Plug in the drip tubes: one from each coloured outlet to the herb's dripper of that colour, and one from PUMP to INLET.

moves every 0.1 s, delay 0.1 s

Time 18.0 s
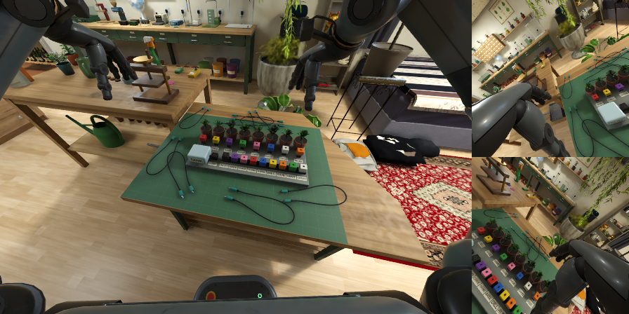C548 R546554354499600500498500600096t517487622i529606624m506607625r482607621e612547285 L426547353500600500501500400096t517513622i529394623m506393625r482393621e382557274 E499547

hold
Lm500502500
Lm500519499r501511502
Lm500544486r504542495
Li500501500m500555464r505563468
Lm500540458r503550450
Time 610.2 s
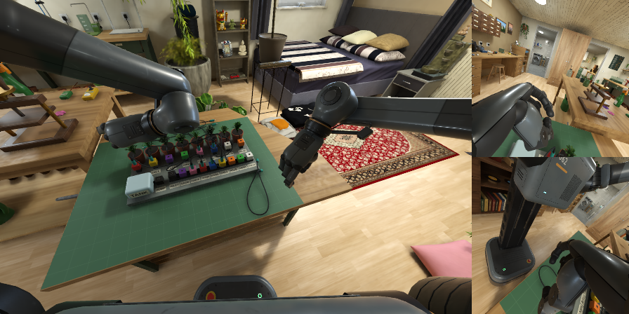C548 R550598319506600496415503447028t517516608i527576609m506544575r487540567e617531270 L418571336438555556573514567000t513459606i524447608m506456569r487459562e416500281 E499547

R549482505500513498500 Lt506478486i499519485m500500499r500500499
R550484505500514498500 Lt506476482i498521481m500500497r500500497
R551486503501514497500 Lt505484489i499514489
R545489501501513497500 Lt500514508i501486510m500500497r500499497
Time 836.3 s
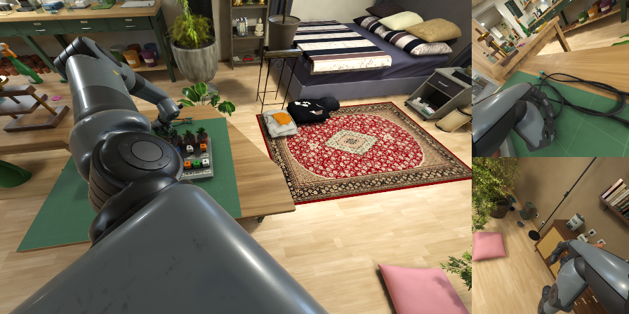C555 R621586235500600500557500418028t517516608i527577609m506544575r487540567e603515172 L407661400500600500595500469000t518463607i524450609m506456571r487460563e426545336 E543554

Lm500500497r500500497
Lm500500497r500500497
Lm500500497
L500499500m500500497r500499498
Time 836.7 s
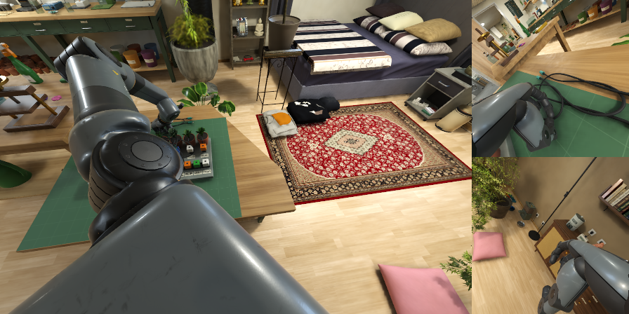C555 R621586235500600500557500418028t517516608i527577609m506544575r487540567e603515172 L407661400500600500595500469000t518463607i524450609m506456567r487460559e426545336 E543554

L499490500500498499500m500500497
L498478500501494497500t501487494m500499498r500499499
L497469499502492496500i499512491r500499499
L496461499503490495500r500499499
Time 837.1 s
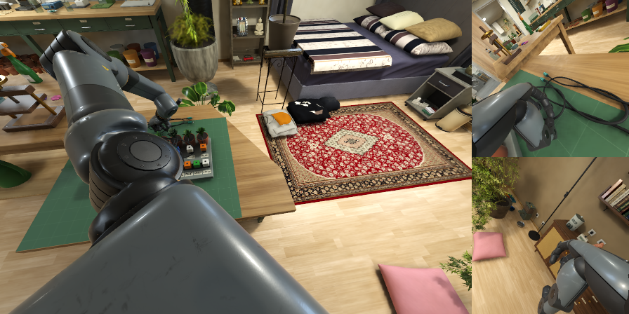C555 R621585235500600500557500418028t517516608i527577609m506544575r487540567e603514171 L406653400504600502597497476000t518462608i524450609m506455564r487459558e422540331 E543554

L494454499503487493500t502487493r500499499
L492450498504486492500r500499499
L490450497504486492500
L488450497504487493500
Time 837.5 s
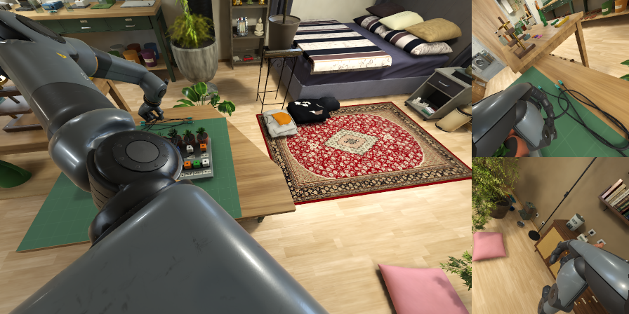C555 R621585235500600500557500418028t517516608i527577609m506544575r487540567e603514171 L404632400513599510599487495000t518462608i524450609m506455564r486457556e414531320 E543554

L485450497505488493500e483491472
L483452497505488494500e484495472
L481453497505489495500
L478454496506490496500
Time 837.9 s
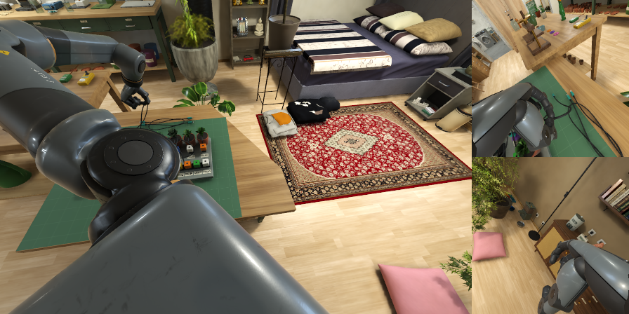C555 R621585235500600500557500418028t517516608i527577609m506544575r487540567e603515171 L397610399519596520597478512000t518462608i524450609m506455564r486457556e407528308 E543554

L476455496507490497500
L473458495507490499500
L470461495506491500500
L470466496506492501500e495499487
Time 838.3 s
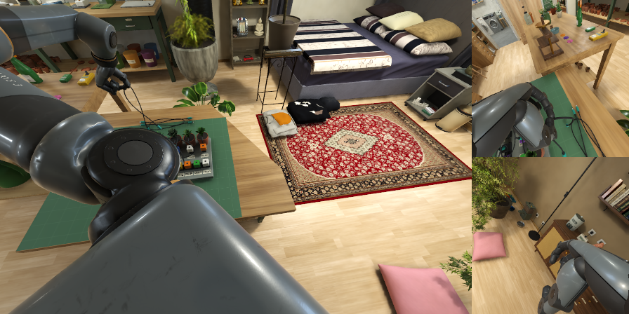C555 R621585235500600500557500418028t517516608i527577609m506544575r487540567e603515172 L385591398518593532594474523000t518462608i524450609m506455564r486457556e404525300 E543554

L472472496505493503500e496500490
L477480496504494504500
L483486497503496503500
L490491499502498502500
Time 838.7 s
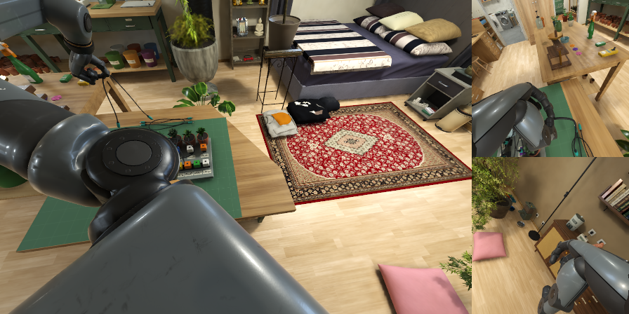C555 R621586235500600500557500418028t517516608i527577609m506544575r487540567e603515172 L375582396511591540592476530000t518462608i524450609m506455564r486457556e403525296 E543554

L495497500
hold
hold
hold
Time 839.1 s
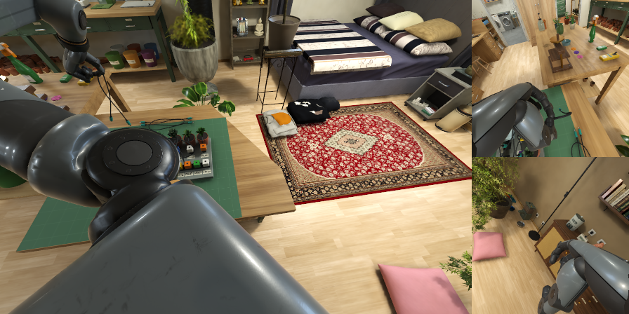C555 R621586235500600500557500418028t517516608i527577609m506544575r487540567e603515171 L373581396510591540592477530000t518462608i524450609m506455564r486457556e403525296 E543554

hold
hold
hold
hold
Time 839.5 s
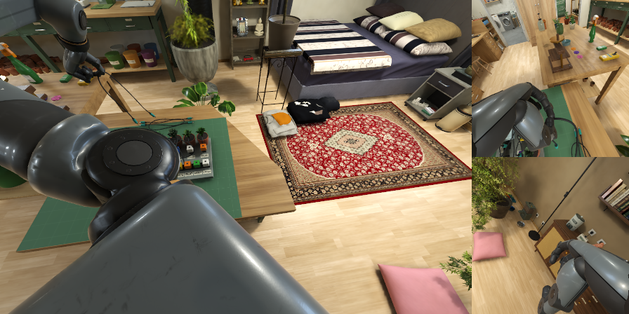C555 R621586235500600500557500418028t517516608i527577609m506544575r487540567e603515171 L373581396510591540593477530000t518462608i524450609m506455564r486457556e403525296 E543554

hold
hold
hold
hold
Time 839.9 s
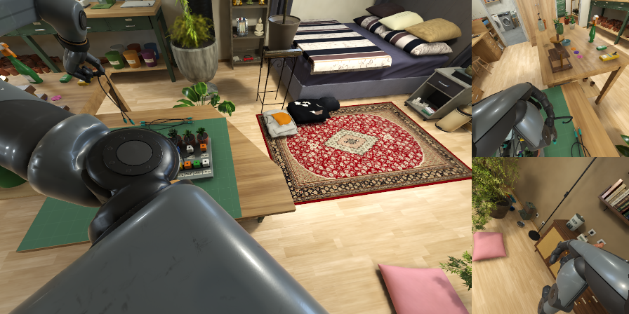C555 R621586235500600500557500418028t517516608i527577609m506544575r487540567e603515171 L373581396510591540593477530000t518462608i524450609m506455564r486457556e403525296 E543554

hold
hold
hold
hold
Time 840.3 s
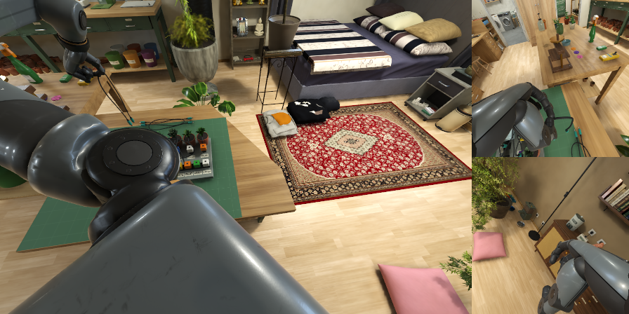C555 R621586235500600500557500418028t517516608i527577609m506544575r487540567e603515171 L373581396510591540593477530000t518462608i524450609m506455564r486457556e403525296 E543554

hold
hold
hold
hold
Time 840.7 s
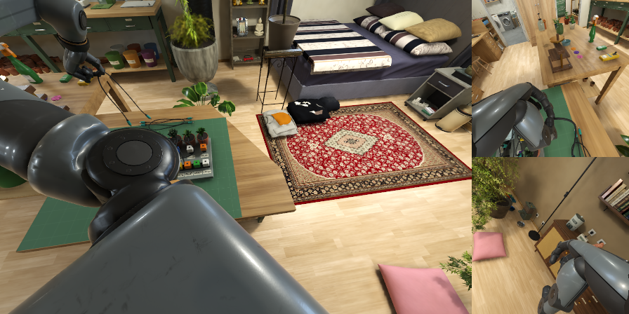C555 R621586235500600500557500418028t517516608i527577609m506544575r487540567e603515171 L373581396510591540593477530000t518462608i524450609m506455564r486457556e403525296 E543554

hold
hold
hold
hold
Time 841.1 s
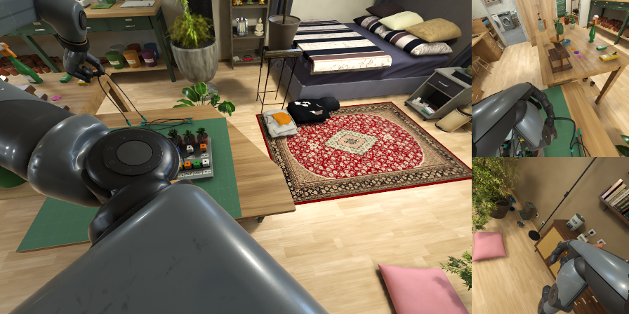C555 R621586235500600500557500418028t517516608i527577609m506544575r487540567e603515171 L373581396510591540593477530000t518462608i524450609m506455564r486457556e403525296 E543554

hold
hold
hold
hold
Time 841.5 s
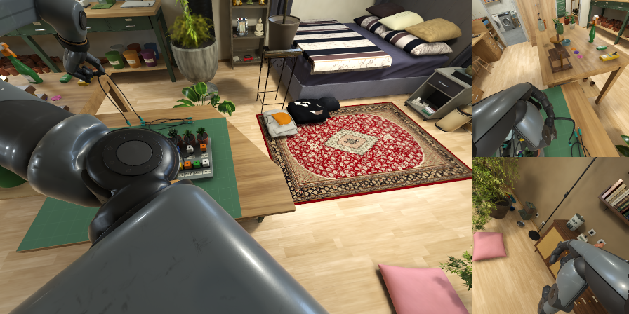C555 R621586235500600500557500418028t517516608i527577609m506544575r487540567e603515171 L373581396510591540593477530000t518462608i524450609m506455564r486457556e403525296 E543554

hold
hold
hold
hold
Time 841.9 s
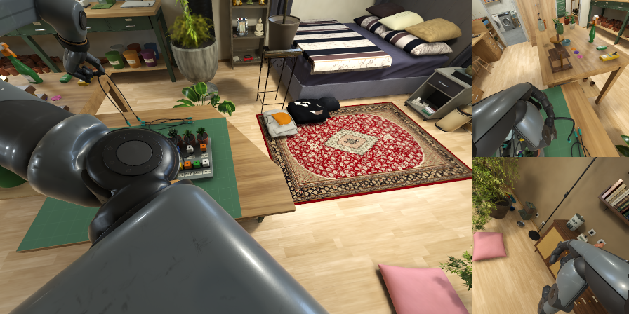C555 R621586235500600500557500418028t517516608i527577609m506544575r487540567e603515171 L373581396510591540593477530000t518462608i524450609m506455564r486457556e403525296 E543554

hold
hold
hold
hold
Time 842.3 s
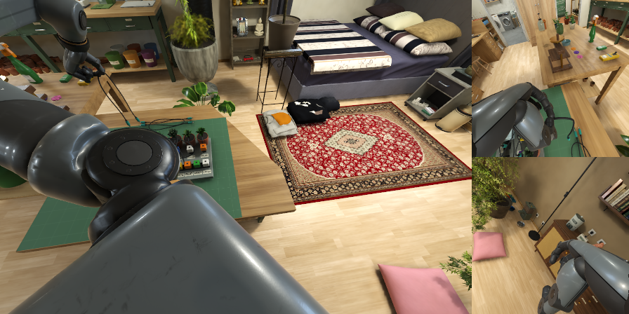C555 R621586235500600500557500418028t517516608i527577609m506544575r487540567e603515171 L373581396510591540593477530000t518462608i524450609m506455564r486457556e403525296 E543554

hold
hold
hold
hold
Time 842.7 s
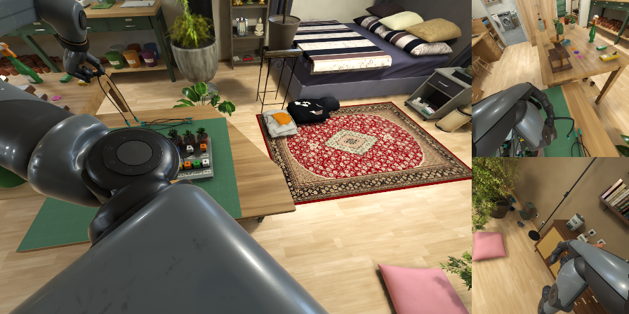C555 R621586235500600500557500418028t517516608i527577609m506544575r487540567e603515171 L373581396510591540593477530000t518462608i524450609m506455564r486457556e403525296 E543554

hold
hold
hold
hold
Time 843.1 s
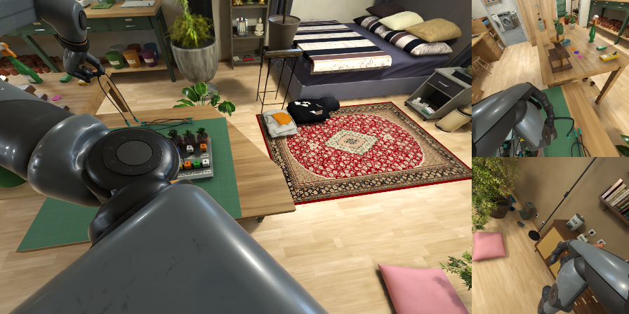C555 R621586235500600500557500418028t517516608i527577609m506544575r487540567e603515171 L373581396510591540593477530000t518462608i524450609m506455564r486457556e403525296 E543554

hold
hold
hold
L504499501
L509499502499501499500
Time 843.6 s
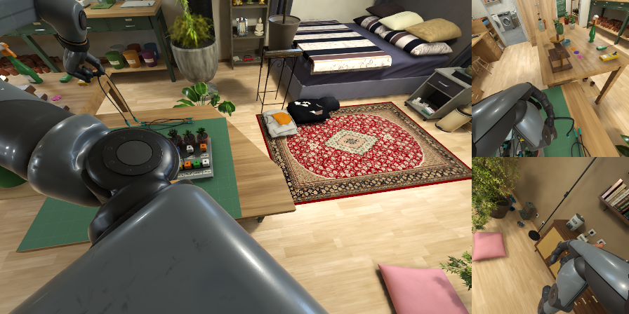C555 R621586235500600500557500418028t517516608i527577609m506544575r487540567e603515171 L373581396510591540592477530000t518462608i524450609m506455564r486457556e403525296 E543554

L515500503499503498500
L520500504499504497500
L525500505499504497500
L529500506499505497500
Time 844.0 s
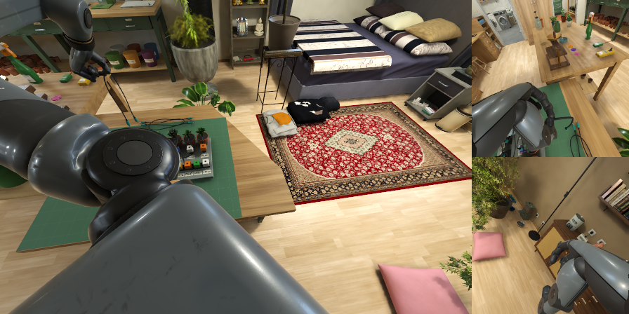C555 R621586235500600500557500418028t517516608i527577609m506544575r487540567e603515171 L381581398514591539593474526000t518462608i524450609m506455564r486457556e403525297 E543554

L534500508499507496500
L539500509499508496500e501504506
L544500509499509496500
L549499510500510496500
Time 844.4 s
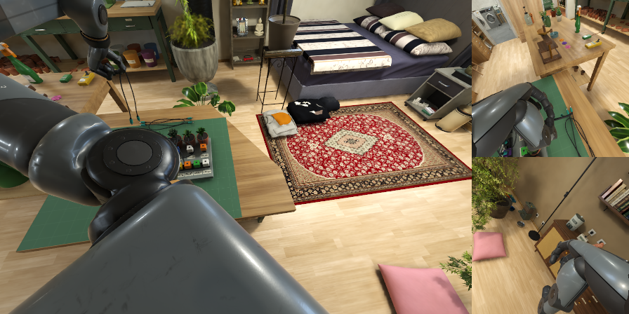C555 R621585235500600500557500418028t517516608i527577609m506544575r487540567e603515171 L397581401523591535594469517000t518462608i524450609m506455564r486457556e404525300 E543554

L550500511500510497500
L551500511501510498500
L551500510501511498500
L551500510501511498500
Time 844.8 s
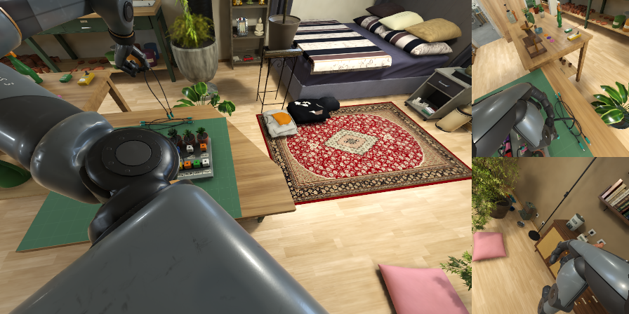C555 R621585235500600500557500418028t517516608i527577609m506544575r487540567e603515171 L419581405532589531594466502000t518462608i524450609m506455564r486457556e406525305 E543554

L550500509502511499500
L551500508503511500500
L552499507503511500500
L551500505503511500500
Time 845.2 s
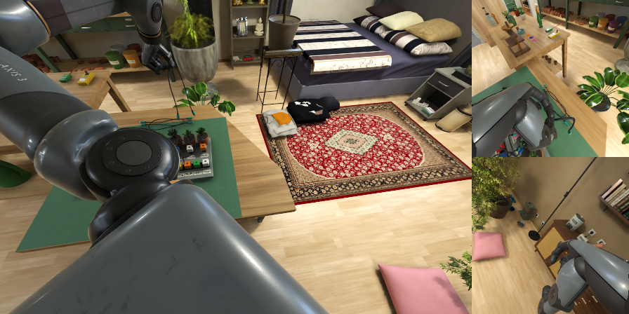C555 R621585235500600500557500418028t517516608i527577609m506544575r487540567e603515171 L442581409537588528593465485000t518462608i524450609m506455564r486457556e410526312 E543554

L551500502504511500500
L550500499504511500500
L549500495503511500500
L549500490502512501500
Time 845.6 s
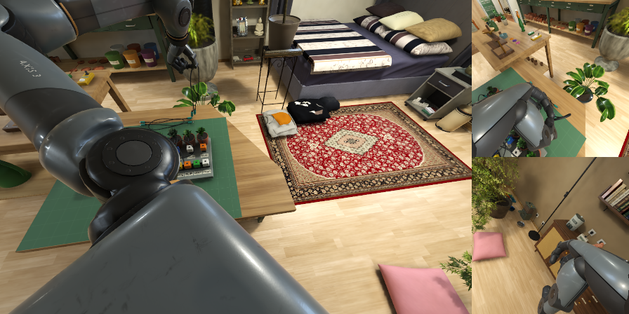C555 R621585235500600500557500418028t517516608i527577609m506544575r487540567e603515171 L461581409541587527590467471000t518462608i524450609m506455564r486457556e413526316 E543554

L546500486501512501500
L544500481500512501500
L541501475499512501500
L538502471497511502500
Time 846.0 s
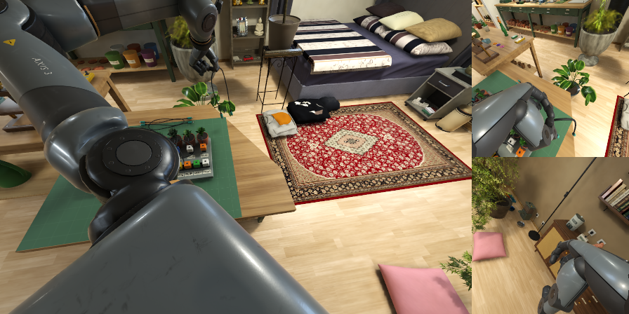C555 R621585235500600500557500418028t517516608i527577609m506544575r487540567e603515171 L484581401544588519582469452000t518462608i524450609m506455564r486457556e417527322 E543554

L535502467496511502500
L532503463495511503500
L528503459494510504500
L525504457493510504500
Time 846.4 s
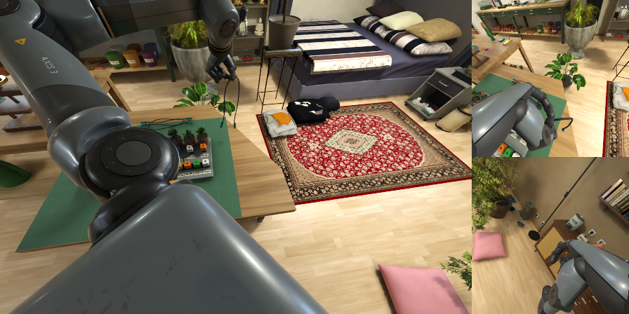C555 R621585235500600500557500418028t517516608i527577609m506544575r487540567e603515171 L498582386542590507575469441000t518462608i524450609m506455564r486457556e419528325 E543554

L522504455492510504500
L520505454492510505500
L519506454492511506500e511498509
L517508456492512506500
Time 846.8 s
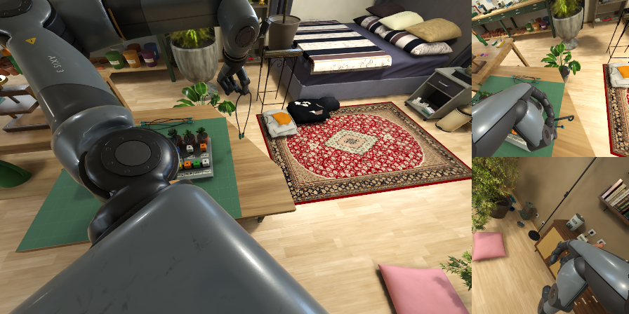C555 R621585235500600500557500418028t517516608i527577609m506544575r487540567e603514171 L508585365535593491568468434000t518462608i524450609m506455564r486457556e423528329 E543554

L513509463493513505500
L509513470493514506500
L506514480494513506500
L502515489495511506500
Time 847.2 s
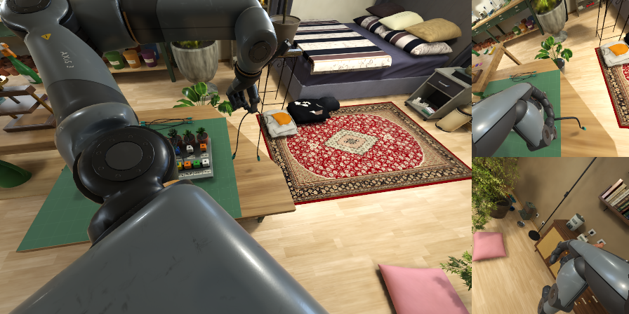C555 R621586235500600500557500418028t517516608i527577609m506544575r487540567e603515172 L512589350523594476557467425000t518462608i524450609m506455564r486457556e428529332 E543554

L499518497500503506500
L496521505506494505500
L492524513509491504500
L489527520509492504500
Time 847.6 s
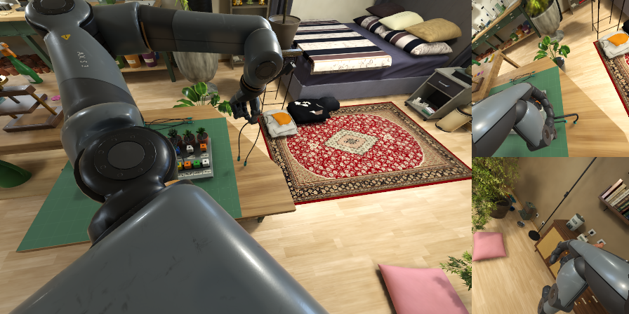C555 R621586235500600500557500418028t517516608i527577609m506544575r487540567e603515171 L511598350515596479559474424000t518462608i524450609m506455564r486457556e431531335 E543554

L487530528509493504500
L485533533508494504500
L485535534507495504500
L486537532506496503500
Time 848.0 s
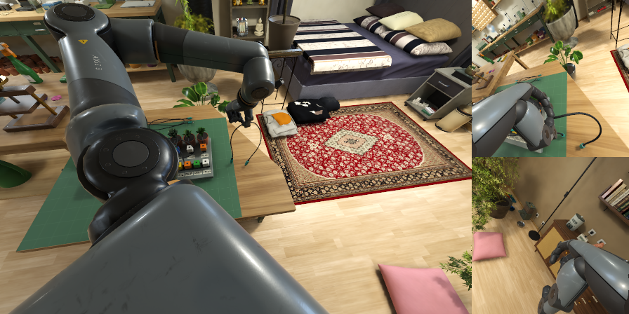C555 R621586235500600500557500418028t517516608i527577609m506544575r487540567e603515171 L505612362511599492568486428000t518462608i524450609m506455564r486457556e433535338 E543554

L487538529504498503500
L488541527504500503500e512511508
L489544524503501503500
L491544521503502503500
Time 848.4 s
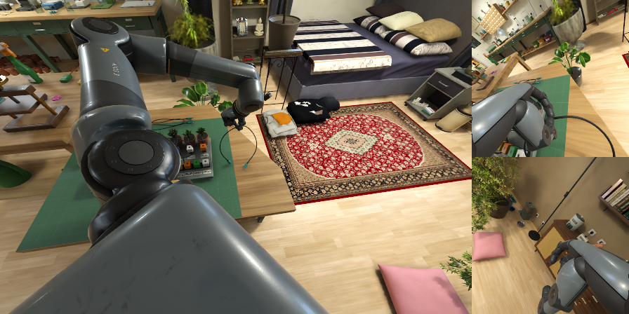C555 R621585235500600500557500418028t517516608i527577609m506544575r487540567e603515171 L500629375506600498570494428000t518462608i524450609m506455564r486457556e438540341 E543554

L492542517502503503500
L494539514501504503500
L495535511501504502500
L497530508501503501500
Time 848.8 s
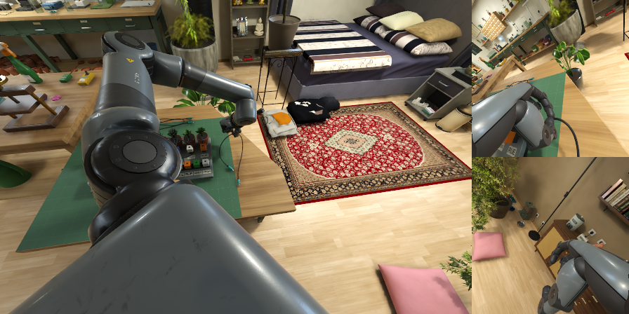C555 R621585235500600500557500418028t517516608i527577609m506544575r487540567e603515171 L496645382502600499567498426000t518462608i524450609m506455564r486457556e442546344 E543554

L498525506500503501500
L498521505500503501500
L498515503
L499510501500501500500
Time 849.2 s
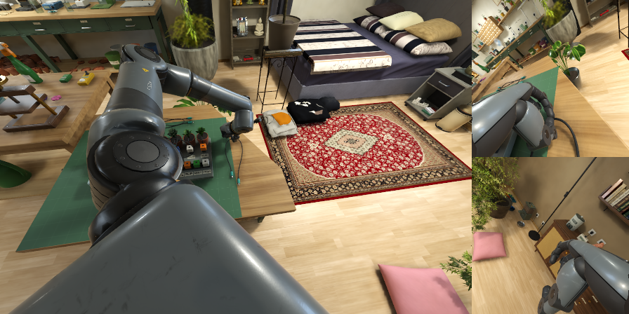C555 R621585235500600500557500418028t517516608i527577609m506544575r487540567e603515171 L495658385500600499563500423000t518462608i524450609m506455564r486457556e446553345 E543554

L499505500
hold
hold
hold
